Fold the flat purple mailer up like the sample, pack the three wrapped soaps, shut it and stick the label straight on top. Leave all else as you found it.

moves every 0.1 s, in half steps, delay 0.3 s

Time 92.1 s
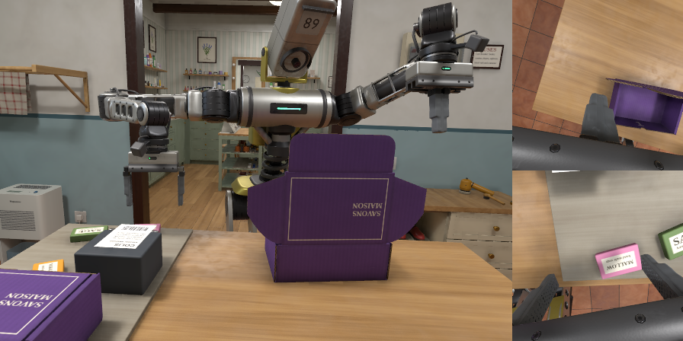C512 R435572452501600498401501486110e395511511 L591514416502597474400500492000e624473493

hold
R501500498
hold
hold
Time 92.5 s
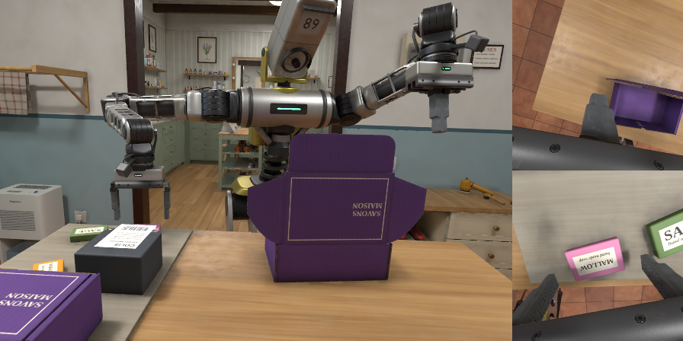C512 R432577453500600500401500486110e395512515 L591514416502597474400500492000e624473493

L501500502
L499498504
hold
hold
hold
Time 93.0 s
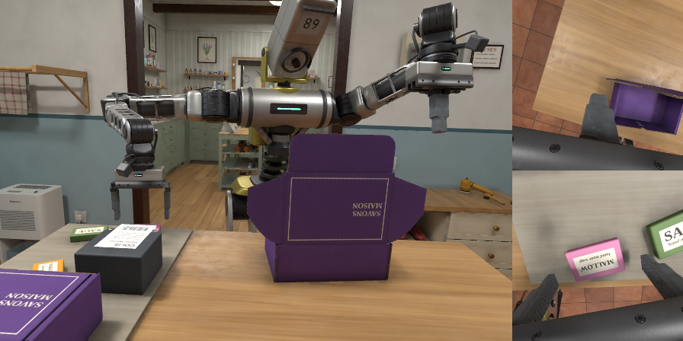C512 R432577453500600500401500486110e395512514 L591514416502597474400500492000e624473493

R504514499500494500500
R505526496500490500500
R503534497
R500532500
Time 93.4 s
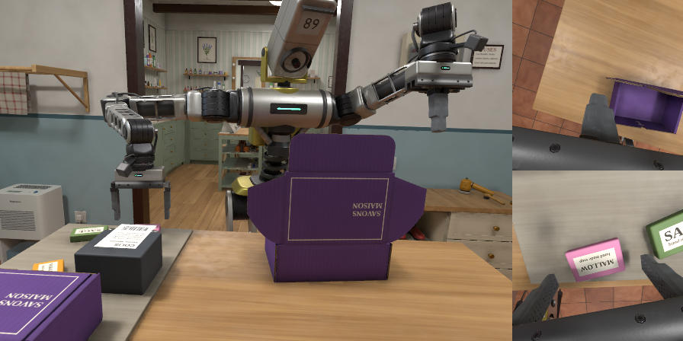C512 R432578453500600500401500484110e395512514 L591513416502597474400500492000e624473493

R500524500
R500516500
hold
hold
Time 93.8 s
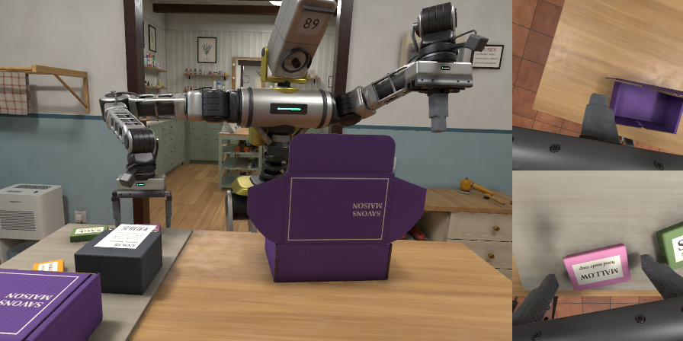C512 R433584453500600500402500482110e395511512 L591513416502597474400500492000e624473493

R500500500500500500467
hold
hold
hold
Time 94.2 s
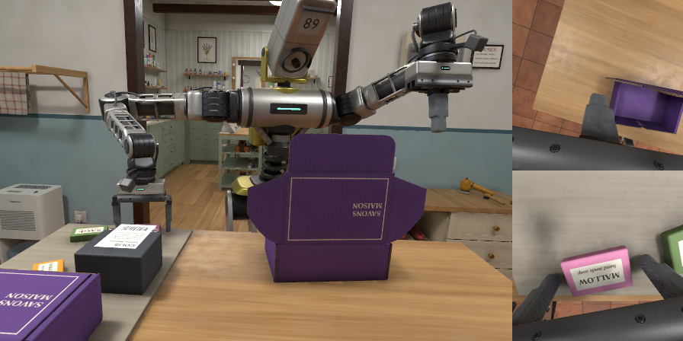C512 R433585453500600500402500482110e395511511 L591513416502597474400500492000e624473493

R500500500500500500495
hold
R500496500
R500482500
R500464500
R502440499
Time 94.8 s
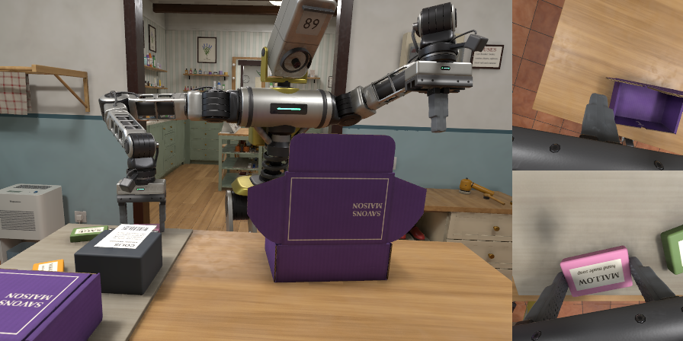C512 R433585453500600500402500482080e395511511 L591514416502597474400500492000e624473493

R500428500
R500450500
hold
hold
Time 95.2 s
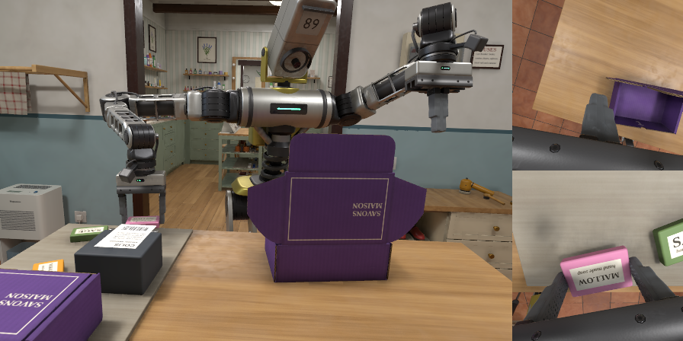C512 R433574453500600500402500482080e395511514 L591514416502597474400500492000e624473493

hold
R531466494500512500500
R569436485500526500500
R599442477500538500500 L502500499
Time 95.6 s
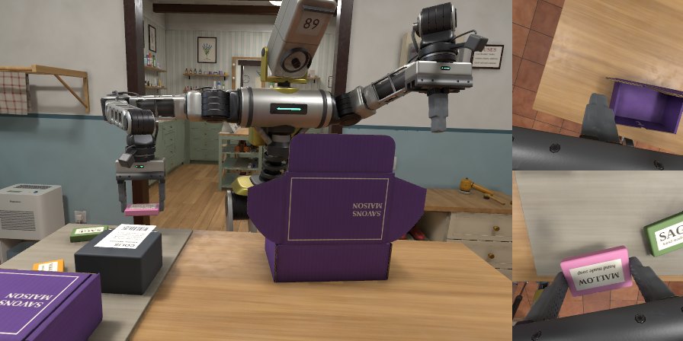C512 R433572453500600500402500482080e395511514 L591514416502597474400500492000e624473493

R617468474500546500500
R627480472500550500500e547454375
R629480471499552498500
R629478471499552498500
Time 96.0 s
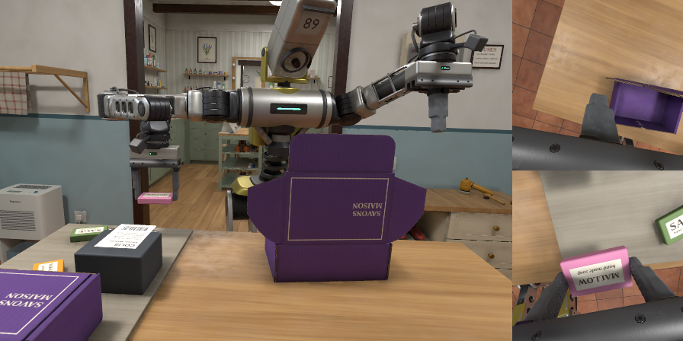C512 R449562449500600500400500503080e398506496 L591513416502597474400500492000e624473493

R629482473501552498500
R629484471499552498500e599462400
R629486471499552498500e609466412
R631490471499552498500e612470426
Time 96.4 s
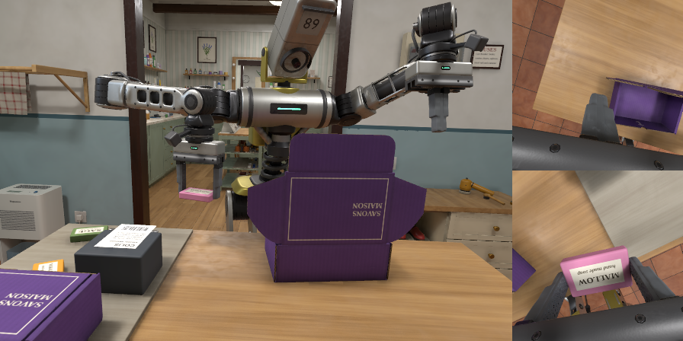C512 R480557442499600500410499544080e414497470 L591513416502597474400500492000e624473493

R631496471499550498500
R630498469498550499500
R630498469498552499500
R630500469499552498500
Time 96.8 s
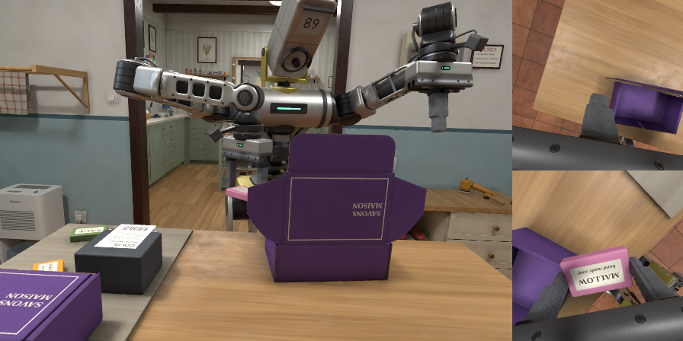C512 R504555437500600501430499571080e439490453 L591514416502597474400500492000e624473493

R630502469499552498500
R630504469498552499500
R621516471498548499500
R587558476498534499500
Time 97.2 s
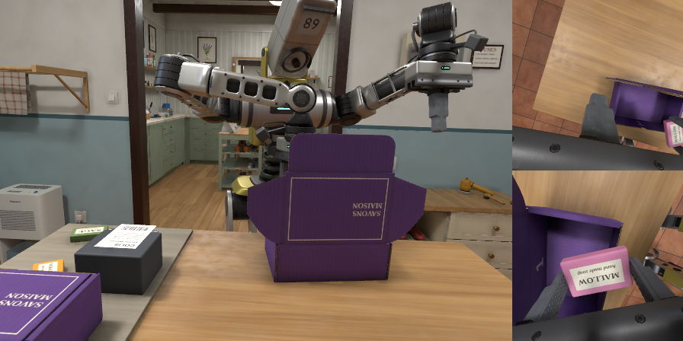C512 R532555431499600501461499592080e466490447 L591513416502597474400500492000e624473493

R547602483499520498500
R518626489499510498500e529566500
R502626493e519562501
R497592497
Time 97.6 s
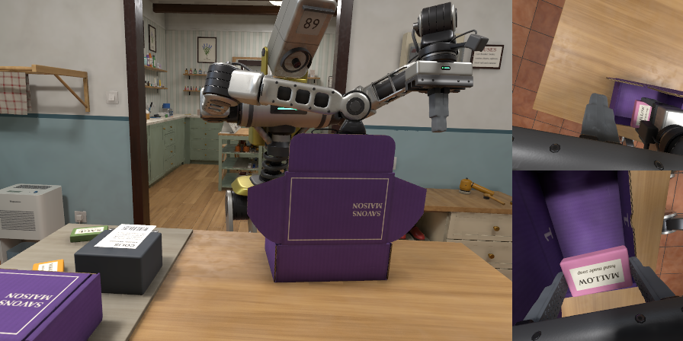C512 R554563427499600500489499599080e488499448 L592513416502597474400500492000e624473493

R497552497
R497520497
hold
hold
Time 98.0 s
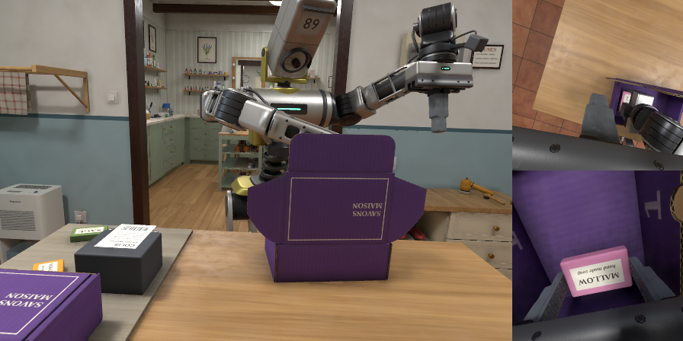C512 R556586426500600500492500600080e491509448 L591514416502597474400500492000e624473493

hold
R499500498500500500510
R499500498500500500508
hold
hold
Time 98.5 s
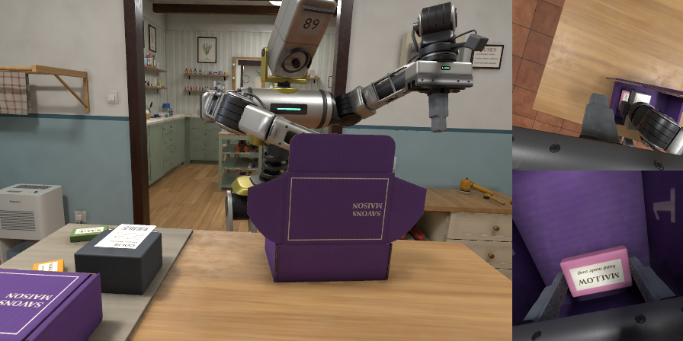C512 R555587426500600500492500600087e491509448 L591513416502597474400500492000e624473493

R501492502
R500446500
R500396500
R496372499
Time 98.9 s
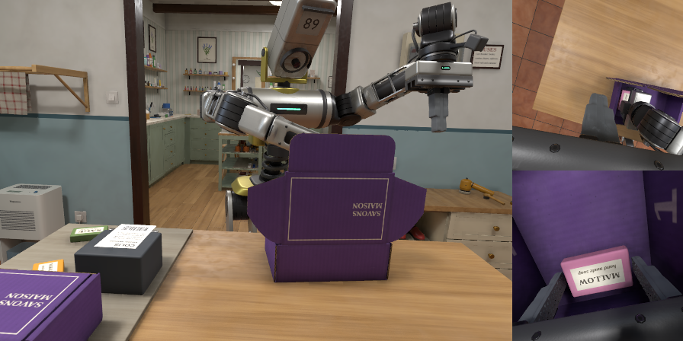C512 R555587426500600500492500600088e490509448 L591513416502597474400500492000e624473493

R485378500
R450408499
R408444498500498500500
R381476495
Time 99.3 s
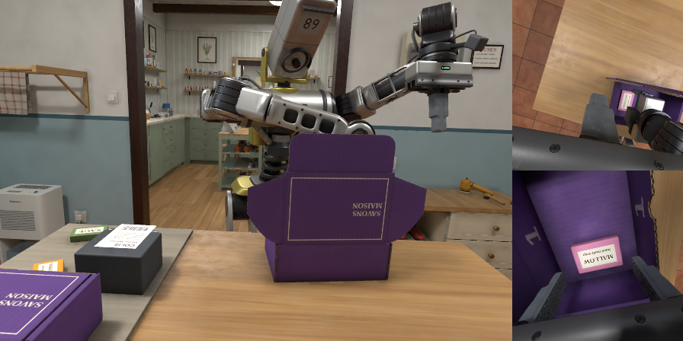C512 R555565426500600500492500600088e486496448 L591513416502597474400500492000e624473493

R372494495502496499500
R370502496e381490514
R370502496501498502500
R368502496501498502500
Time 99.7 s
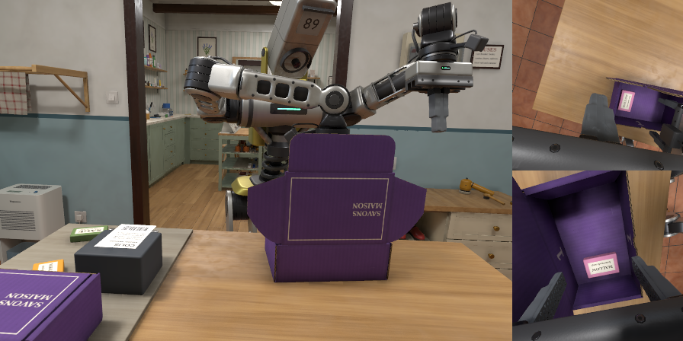C512 R535554425501600499491501600088e463490447 L591513416502597474400500492000e624473493

R368502496501496502500
R369502492501496502500
R372502487501494502503
R373506476501492502500e422514550
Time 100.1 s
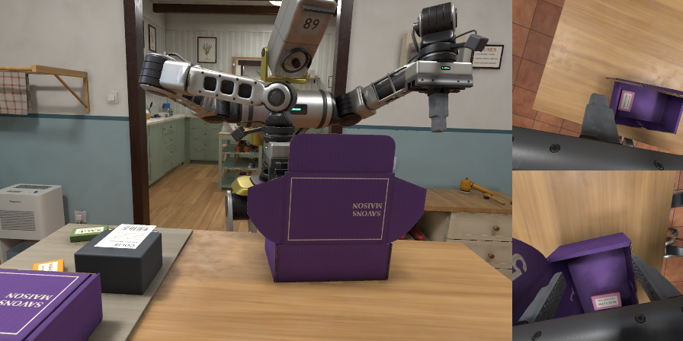C512 R507555424501600500488500599088e438490454 L591513416502597474400500492000e624473493

R377508467502488499500e438514546
R379508460500486500500e448516543
R377510459501484502503
R377510459501484502500
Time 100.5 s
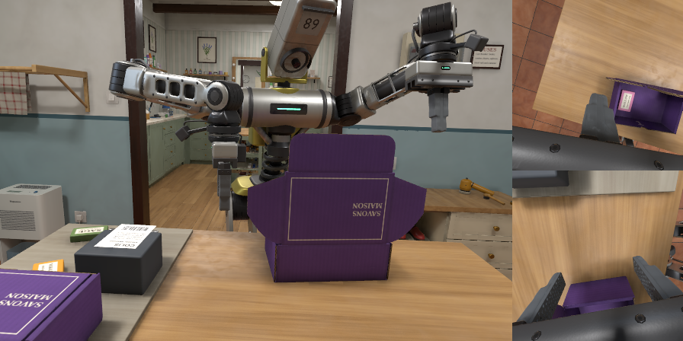C512 R479555421500600500483500599091e420494465 L591513416502597474400500492000e624473493

R379510458500484500500
R379510458498484501500
R379510458499484502504
R379508458501482502500e500504500
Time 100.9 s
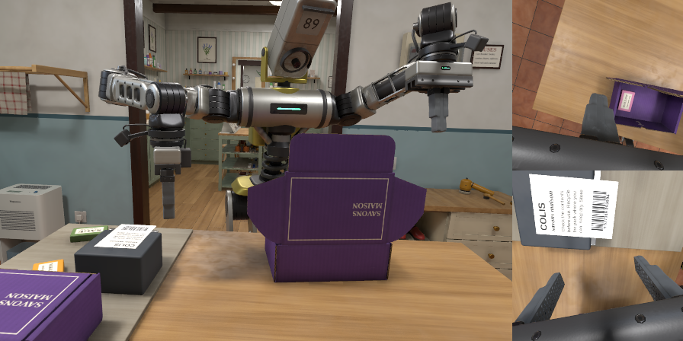C512 R453557412500600501472500596094e412498472 L591513416502597474400500492000e624473493

R379510458500482500500e508502490
R383518457498484501500
R392536461499486502500
R428572472499490502500
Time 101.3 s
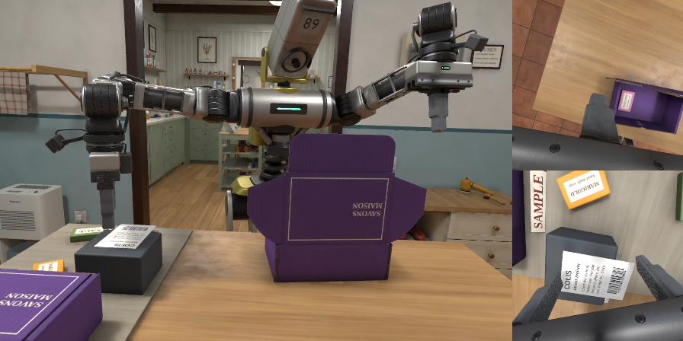C512 R423560402501600500459500591098e411500473 L591513416502597474400500492000e624473493

R469598486500494500503
R492572494
R499526498
R502502499
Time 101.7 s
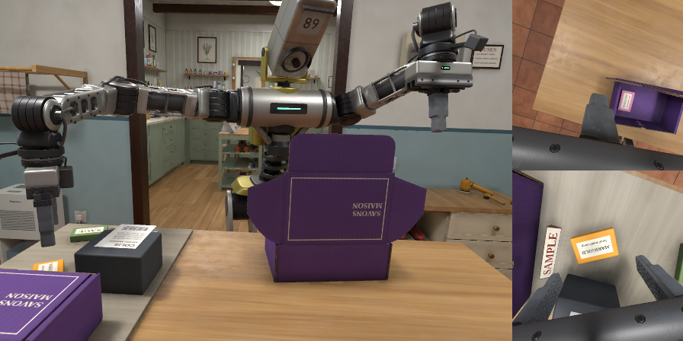C512 R407574396501600501452500588101e416506466 L591513416502597474400500492000e624473493

hold
hold
hold
hold
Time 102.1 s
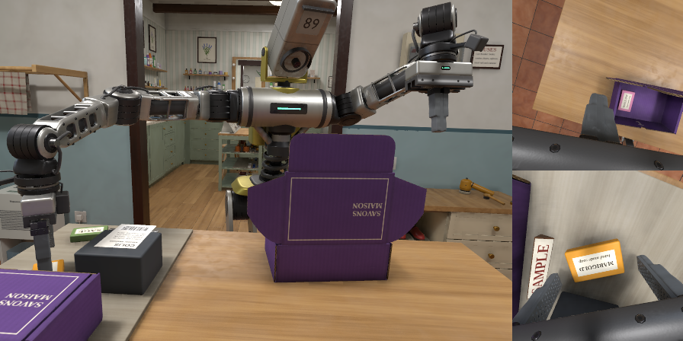C512 R406577396500600500452500588101e417508466 L591513416502597474400500492000e624473493

R499512496500502500500
R498528494
R501534496500502500500
R499532498
R499524498
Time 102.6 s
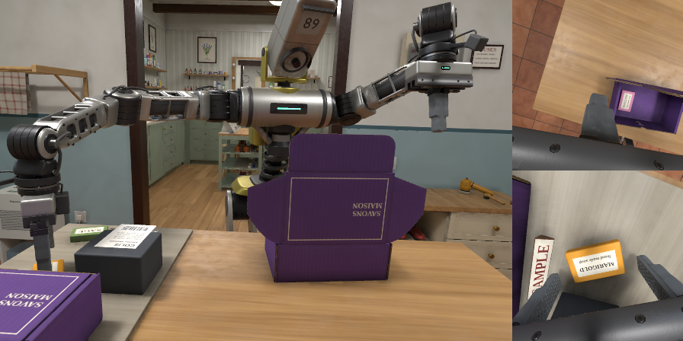C512 R406579396500600500453500588101e418509465 L591513416502597474400500492000e624473493

R500516500
hold
R500502500
hold
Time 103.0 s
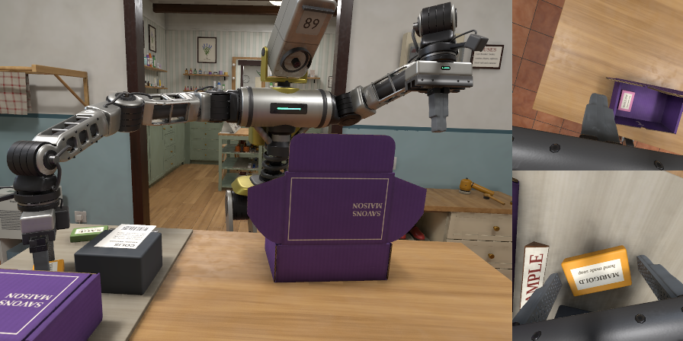C512 R406585395500600500453500588101e420512464 L591513416502597474400500492000e624473493

R500500500500500500476
hold
hold
R500500500500500500495
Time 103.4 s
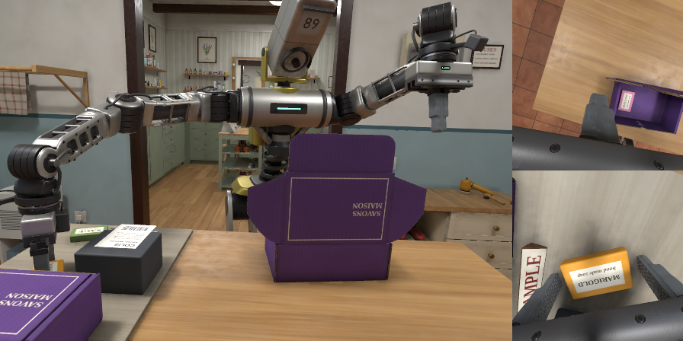C512 R406586395500600500453500588083e420512464 L591513416502597474400500492000e624473493

R500490500
R500474500
R500450500
R500430500
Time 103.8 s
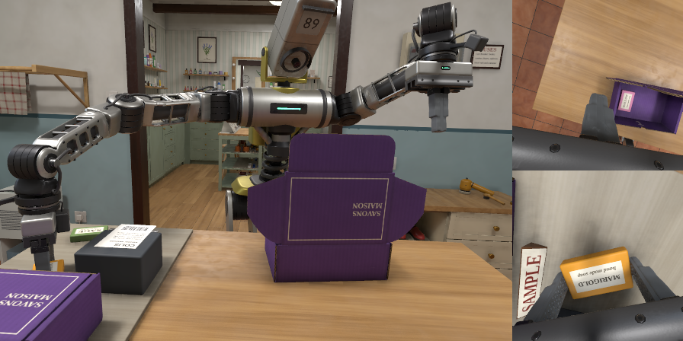C512 R406585395500600500453500588080e420512464 L591513416502597474400500492000e624473493

R500436500
R500468500
R500492500
hold
